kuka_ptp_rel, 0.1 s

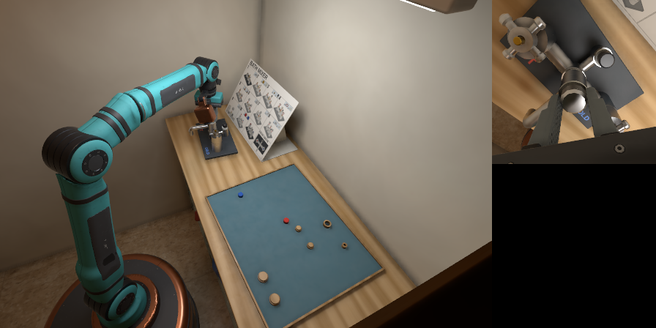R joints -20 12 85 0 83 162, 736 238 128, 0 0 -100, 62 -79 0, 31. Camera 214 -563 825, 46 51 -73, 74 -67 0

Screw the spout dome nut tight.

GRIP(18.6)
